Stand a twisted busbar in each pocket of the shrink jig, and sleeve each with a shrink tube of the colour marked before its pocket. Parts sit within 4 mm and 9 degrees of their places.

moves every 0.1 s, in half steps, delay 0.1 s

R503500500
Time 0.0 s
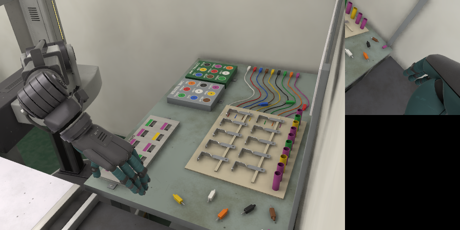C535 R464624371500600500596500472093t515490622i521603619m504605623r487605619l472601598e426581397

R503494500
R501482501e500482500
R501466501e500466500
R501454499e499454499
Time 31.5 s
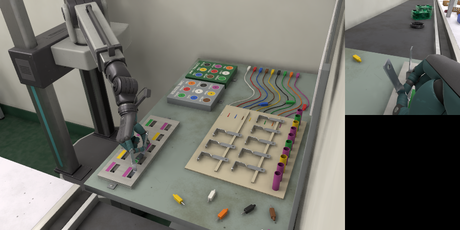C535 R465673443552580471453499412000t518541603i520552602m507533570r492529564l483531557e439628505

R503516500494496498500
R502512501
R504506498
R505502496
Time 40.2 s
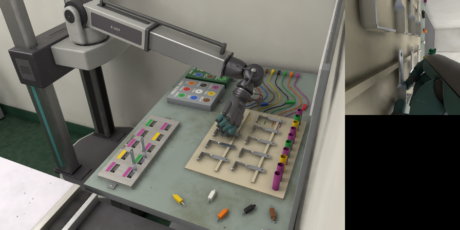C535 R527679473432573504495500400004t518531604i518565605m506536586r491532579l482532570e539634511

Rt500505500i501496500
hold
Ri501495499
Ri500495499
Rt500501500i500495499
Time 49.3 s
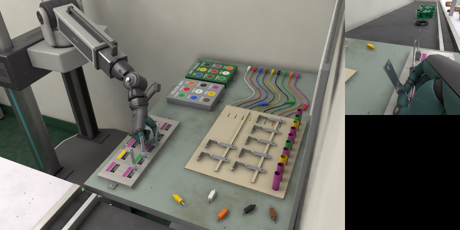C535 R473676457553579470454497411000t518540603i520552602m507533570r492528564l483530557e440632516

R504504505500500497500
R505502506
R502502504505502494500
R500502500513504490500
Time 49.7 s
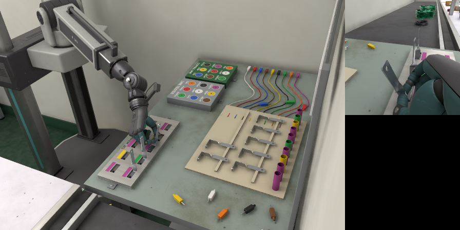C535 R473676458555578470454498411000t518541603i520552602m507533570r492528564l483530557e440632517

R498504499514504491500
R497504498515504494500
R494506498513502500500
R494504498512502504500
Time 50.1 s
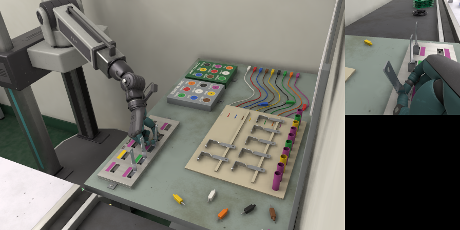C535 R472677458558577476451510413000t518541603i520552602m507533570r492528564l483530557e439630513

R496502499
hold
hold
hold
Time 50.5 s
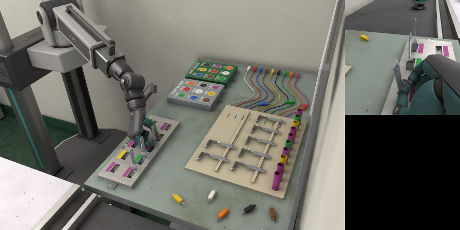C535 R472677458557579479450512414000t518541603i520552602m507533570r492528564l483530556e439629512

Rt501506497i501496497
Rt499500500i500501500r500500501
Rt500499500r500500501
Rr500500499
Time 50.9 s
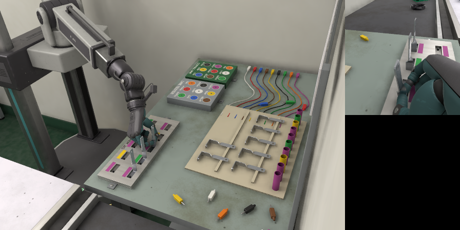C535 R472677458557580479450512414000t517539604i520554603m507533570r492528565l483530557e439629512

Rt501499500i500501500r500500499
Rt501499500
Rt500495500i499505501m500500501r500500501l500500501
Rt500491500i498510502m500502505r499501507l500500506
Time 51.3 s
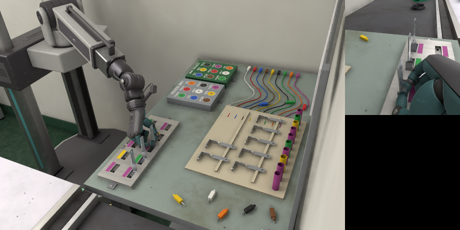C535 R471677458557580479450512414000t518537604i520555603m507533570r492528565l483530557e439629512

Rt499492501m500502508r499501508l500499507
Rm500502511r499501508l500501508
Rt499500500m500501507r499504509
Rt500502499r500505509
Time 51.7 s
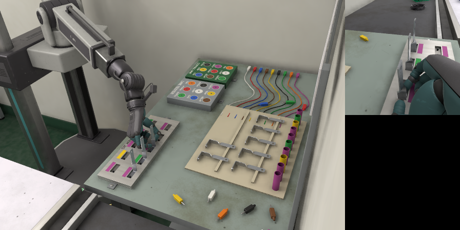C535 R471677458557580479450512414005t517530605i518564605m507535581r491529575l482531565e439629513

R497496500m499501503r500504507l500501502
R488486503r500503506l500501505
R484476505m500501503r500501502
R482474507m500501503r500499497
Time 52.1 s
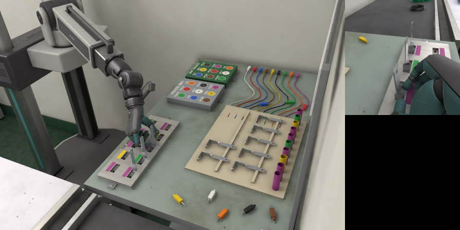C535 R469674459557580479450512414004t517531604i518565605m506536584r491534583l482532570e437626514

R486480505r500498496
Rm500501502
Rr500499498
Rm500500501
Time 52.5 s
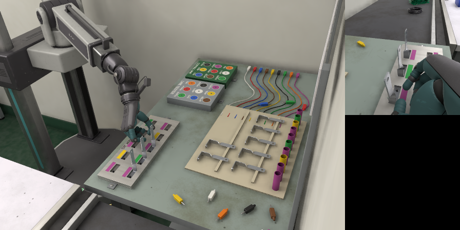C535 R467671460557579479450512414004t517532604i518565605m506536587r491532579l482532571e435624514

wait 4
R503502500
hold
hold
hold
R500470500
R500440500
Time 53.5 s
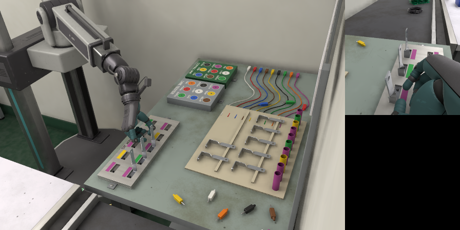C535 R468669460557579479450512414004t517532604i518565605m506536587r491532579l482532571e435622515

R504424501500498503500
R510424500502496507500
R518440503503494512500
R525460504504492521500
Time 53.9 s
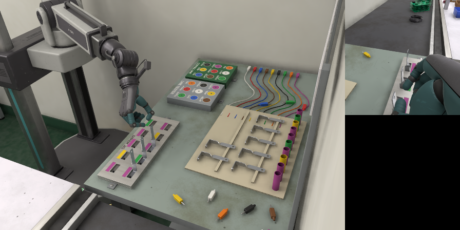C535 R470653461551584482453510413004t517532604i518565605m506536587r491532579l482532571e437609514

R534480506507490528500
R541492506506488532500
R541498506507488533500
R540500508507488533500
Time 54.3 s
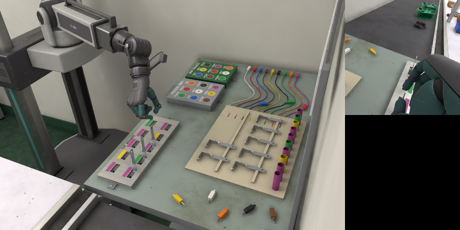C535 R476651462534594489458505410004t517532604i518565605m506536587r491532579l482532571e450603512

R541498509507486533500
R542498507507486533500
R542498507507488533500
R541500509507488533500
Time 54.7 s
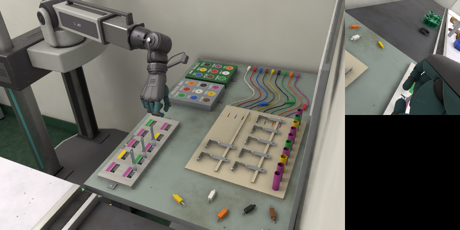C535 R484651464510599496466500406004t517532604i518565605m506536587r491532579l482532571e466601510

R541500509507488533500
R541500509508488532500
R540500508508488532500
R541500509507486533500
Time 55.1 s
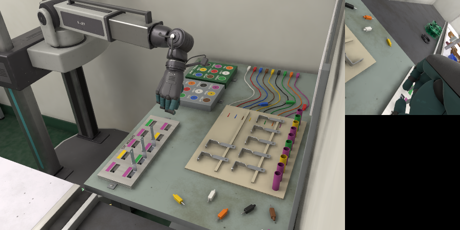C535 R492651467485599502476498403004t517532604i518565605m506536587r491532579l482532571e483601509

R541502509507486533500
R541502509507488533500
R540502508507488533500
R537500508507488530500
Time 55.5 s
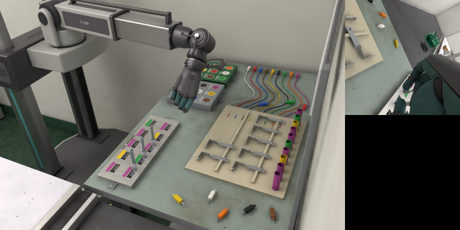C535 R500651469460591504486498401004t517532604i518565605m506536587r491532579l482532571e499603508

R532500507506490525500
R525502507504492521500
R515502504502496514500
R509500502502498507500
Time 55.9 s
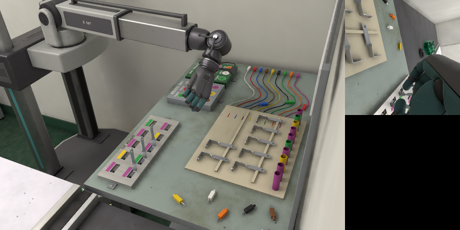C535 R505651471445583504492499400004t517532604i518565605m506536587r491532579l482532571e509605509

R504500501502498504500
hold
hold
R500500497
hold
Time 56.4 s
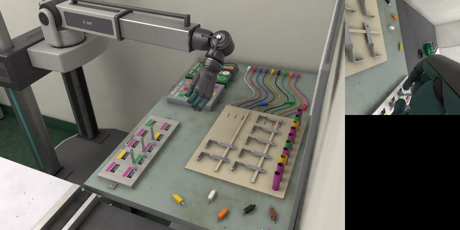C535 R505651471444583504493500400004t517532604i518565605m506536587r491532579l482532571e510606509

hold
hold
R498500499
hold
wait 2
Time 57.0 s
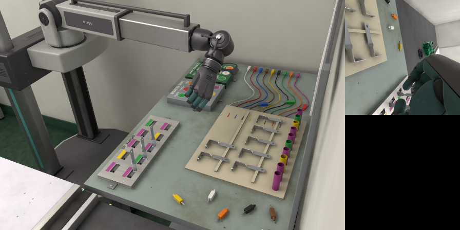C535 R505651471444583504493500400004t517532604i518565605m506536587r491532579l482532571e510606509

B504499500
B516496500
B530493500
B538491499
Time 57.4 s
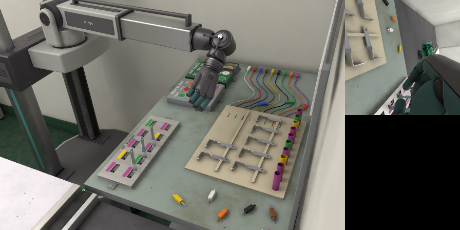C535 R510650466444583503493500400004t517532604i518565605m506536587r491532579l482532571e516606504

B537491499
B528494500
B514497500
hold
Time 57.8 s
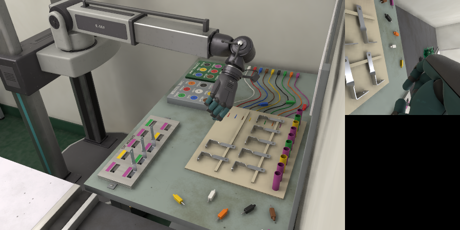C535 R520651457444583504493500400004t517532604i518565605m506536587r491532579l482532571e525605496

hold
hold
hold
hold
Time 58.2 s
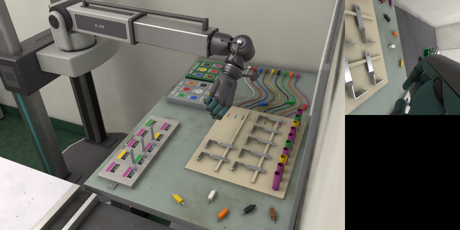C535 R519651458444583504493500400004t517532604i518565605m506536587r491532579l482532571e525606496

hold
hold
R500526500499500504500
R501554498501498508500
R503574500502498514500
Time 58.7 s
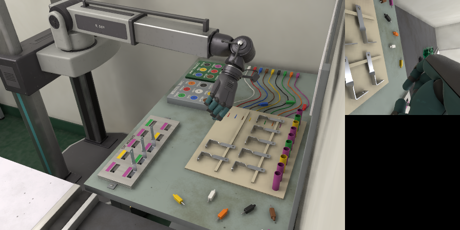C535 R519655458442581504493500400004t517532604i518565605m506536587r491532579l482532571e526611496

R503586500501498516500
R503586500500498513500
R503578500502500511500
R501556498501500508500
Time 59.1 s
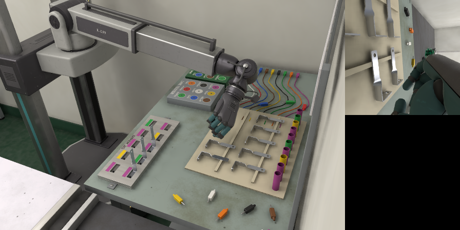C535 R520672458434575503495500400004t517532604i518565605m506536587r491532579l482532571e530630496

R500534500
R500516500
hold
hold
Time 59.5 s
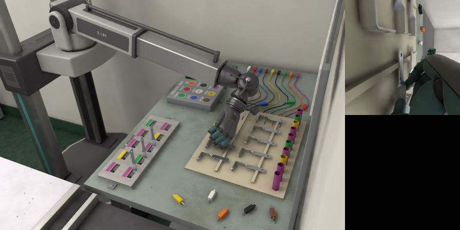C535 R520679458432573504495500400004t517532604i518565605m506536587r491532579l482532571e531634496

hold
R500500500t500503500i500497499
Rt500505500i501495499
hold
Ri501496499
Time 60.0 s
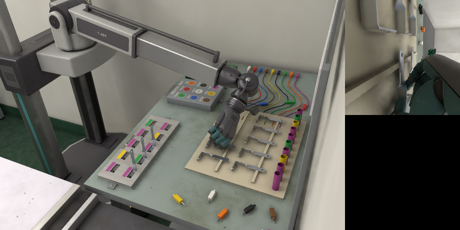C535 R520679458432573504495500400000t517536604i519560604m506536587r491532579l482532571e531634496

Ri500496499
Rt500501500i500496499
Rt500502500i500496499
Rt500503500i501496499
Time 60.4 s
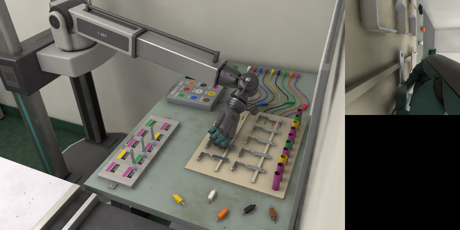C535 R520679458432573504495500400000t517537604i519557603m506536587r491532579l482532571e531634496

Rt500501500i500499500
Rt501503497i501497498m500499498r500499497l500500499
Rt501507495i501494496m500498496r500499496l501499497
Rt501509494i502492494m500498496r500499496l502499496
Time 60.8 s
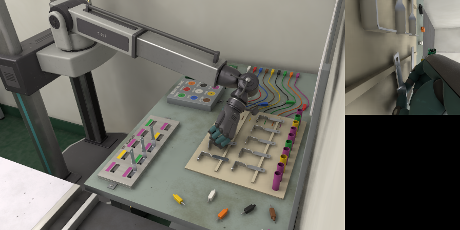C535 R520679458432573504495500400000t518540602i520553602m506535585r491531577l482531569e531634496

Ri501493496m500498496r500499496l502499496
Rt501510496i502492496m500498496r500499496l502499496
Rm500499496r500499496l501499496
Rt502510495i501492495m500499496r500499496l501499496
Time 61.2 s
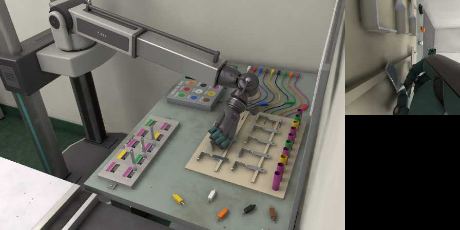C535 R520679458432573504495500400000t517541603i520552602m507533579r491530573l484530563e531634496

Rm500499496r500499496
R498496499t502510494i502491494m500499496r500499496l500500498
R498488499m500499496r500499496
R494472501499502494500
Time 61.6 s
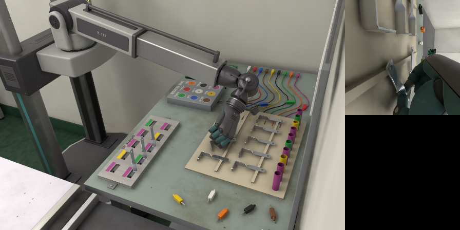C535 R519678458432573504495500400000t517541603i520552602m507532575r492529570l484529560e531633496

R488452506495504486500m500500497r500500496l501501499
R481438508493506480500
R477430510491508473500m500501498r500500496l500501499
R476436509490508467500
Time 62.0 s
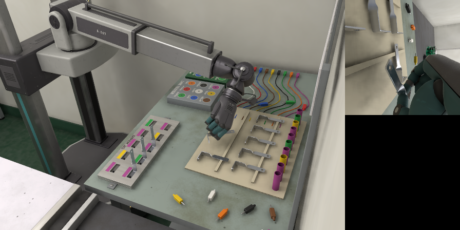C535 R517668460441581503491497400000t517541603i520552602m507532572r492529567l484530558e523619499

R477450510491508466500m500500498r500500496l500501499
R481462508491510466500
R482468507490510467500
R482474507490510467500
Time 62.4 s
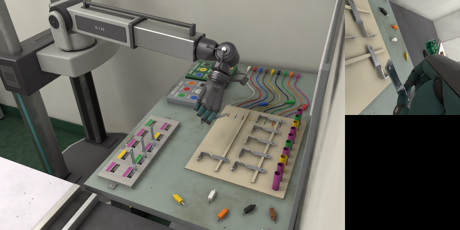C535 R513657462467595499482493402000t517541603i520552602m507532570r492529564l483531556e509608503

R484474508490510467500
R484474508490508467500
R482478507490508467500
R482482507490510467500
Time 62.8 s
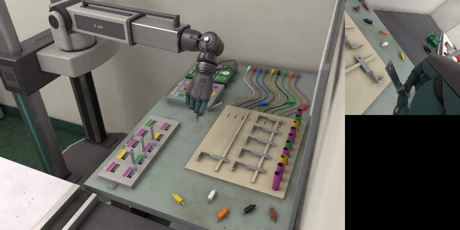C535 R510652463489599494474491404000t517541603i520552602m507532570r492529564l483531556e497603508

R484486508491510466500
R484492508491508466500
R484498508490508467500
R484502508490510467500
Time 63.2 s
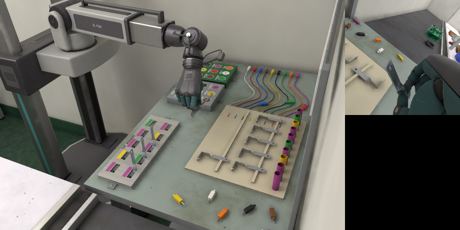C535 R508649465514598487465492407000t517541603i520552602m507532570r492529564l483531556e485602513

R484502508490510467500
R485502506490508467500
R487502507490508467500
R487502507492508471500
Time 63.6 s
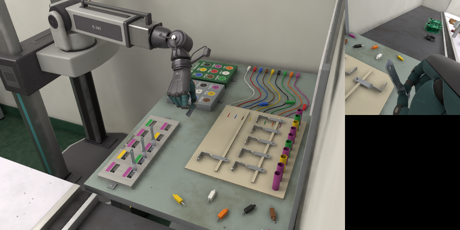C535 R505649466537590478457495410000t517541603i520552602m507532570r492529564l483531556e474606519

R488502506493506477500
R493504502495504481500
R496502502497504488500
hold
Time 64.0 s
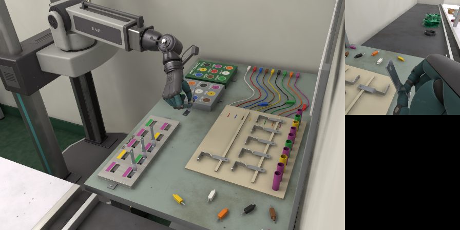C535 R503649467551581472453499412000t517541603i520552602m507532570r492529564l483531556e468609522

hold
R501502498500500500500
hold
hold
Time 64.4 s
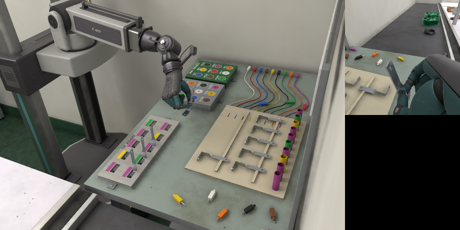C535 R503649468551581471452499412000t517541603i520552602m507532570r492529564l483531556e468609522

B496499500
B484495500
B470491500
B459488499
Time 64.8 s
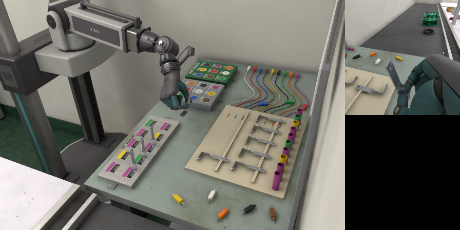C535 R497650469551581471452499412000t517541603i520552602m507532570r492529564l483531556e461609523

B454487499
B457488500
B467490500
B482494500
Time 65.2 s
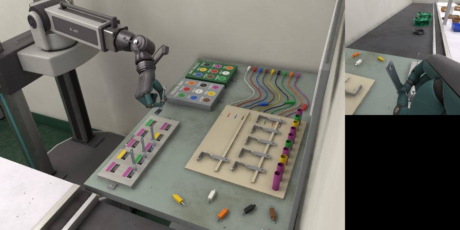C535 R477649472552581471452499412000t517541603i520552602m507532570r492529564l483531556e443609527

hold
hold
hold
hold
